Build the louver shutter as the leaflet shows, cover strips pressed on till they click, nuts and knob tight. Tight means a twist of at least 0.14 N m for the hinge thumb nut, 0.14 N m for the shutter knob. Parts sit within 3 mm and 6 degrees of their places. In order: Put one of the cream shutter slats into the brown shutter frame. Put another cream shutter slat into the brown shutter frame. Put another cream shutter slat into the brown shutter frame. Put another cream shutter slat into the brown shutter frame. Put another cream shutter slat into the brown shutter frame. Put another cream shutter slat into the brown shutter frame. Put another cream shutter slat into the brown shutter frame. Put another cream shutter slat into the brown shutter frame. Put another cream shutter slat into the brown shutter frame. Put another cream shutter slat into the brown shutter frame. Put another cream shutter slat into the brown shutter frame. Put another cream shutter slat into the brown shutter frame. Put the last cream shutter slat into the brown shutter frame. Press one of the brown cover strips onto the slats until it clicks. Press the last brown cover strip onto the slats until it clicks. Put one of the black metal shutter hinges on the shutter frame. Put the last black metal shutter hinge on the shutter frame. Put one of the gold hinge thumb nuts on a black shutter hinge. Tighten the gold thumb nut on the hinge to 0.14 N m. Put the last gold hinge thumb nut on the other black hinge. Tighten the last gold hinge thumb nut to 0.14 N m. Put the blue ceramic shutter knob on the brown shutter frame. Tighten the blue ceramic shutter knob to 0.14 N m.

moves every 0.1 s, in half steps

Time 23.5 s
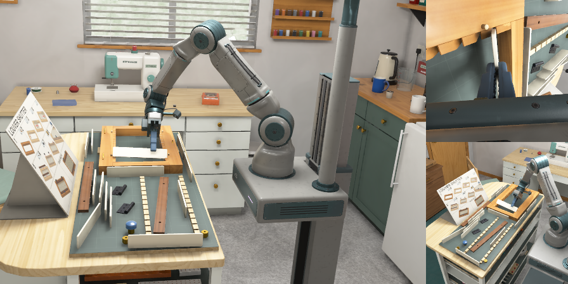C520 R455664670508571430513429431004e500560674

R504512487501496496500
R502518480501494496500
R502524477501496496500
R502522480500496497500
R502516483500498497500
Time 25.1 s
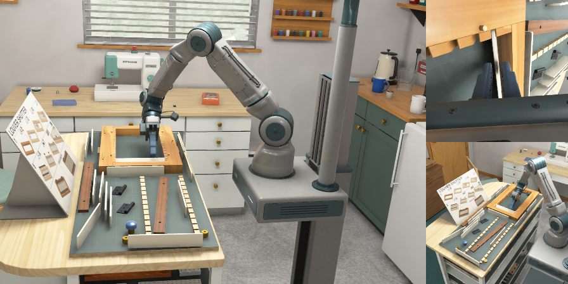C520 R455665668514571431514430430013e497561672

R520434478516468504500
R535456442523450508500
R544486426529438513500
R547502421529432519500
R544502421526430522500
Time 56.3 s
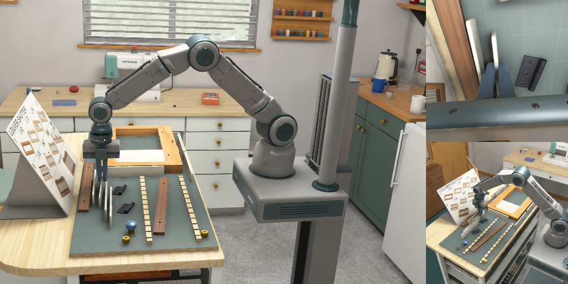C520 R422669615500600500599500517004e496566632

R500456500e518482498
R505430513500506497500
R513418536501516493500
R522436570501532484500
R532468598498546476500
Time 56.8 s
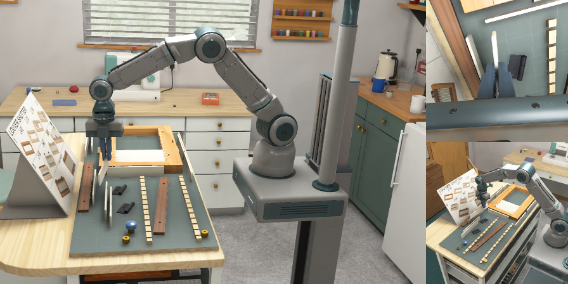C520 R424654622505600501600495505004e501560635

R538496612496554472500
R537504616493556472500
R538502615491556472500
R537502613488556472500
R535502612486556474500
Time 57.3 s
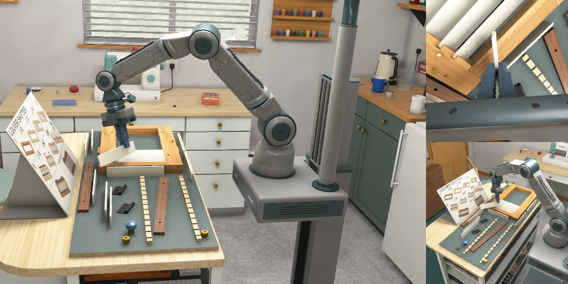C520 R434654651526595485586470460004e497560650

R534502611484556477500e484512564
R534502611481558479500e487514567
R532502609480558481500
R532502609478556482500
R529500609475556485500
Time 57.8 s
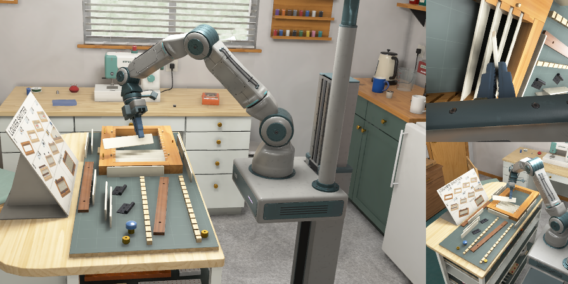C520 R444654682527584452546445430004e494563669

R528502608474556487500
R525506605474558490500
R523520578479548494500
R517534532486528498500
R511536497493512499500
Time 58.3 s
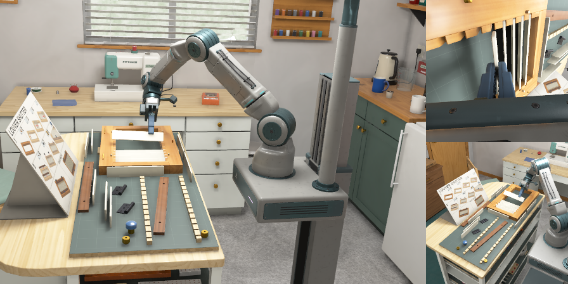C520 R449659700509571430514430430004e495569688

R504520490
hold
hold
R499500499
hold
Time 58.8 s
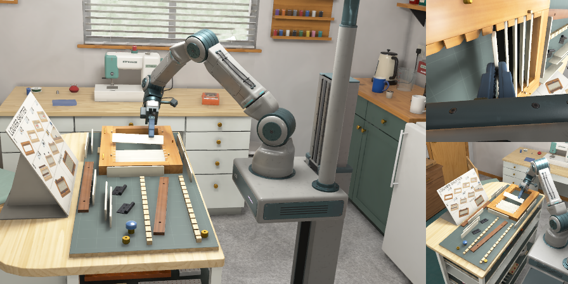C520 R450661700508571430514430430004e495569688

hold
R503504497
R505508491
R505510488
R504510490
R505510491
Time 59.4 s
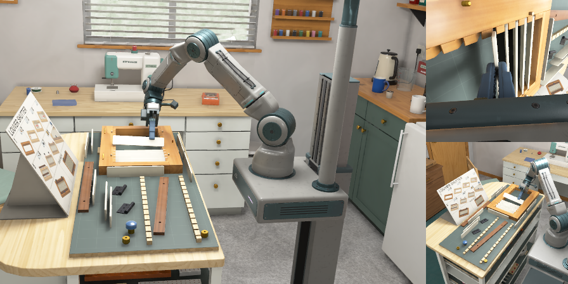C520 R450663698508571430514430430004e494569687

R507508493
R505510491501498499500
R504512487501496496500
R502518480501494496500
R503524476501494496500e484510485
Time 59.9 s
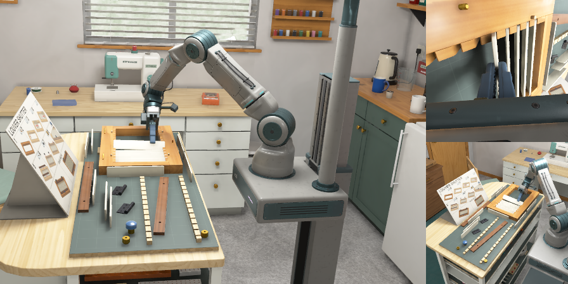C520 R451665695511571430514430430004e493570686

R503522479501496496500e487508485
R502516483e490506490
R501508493
hold
hold
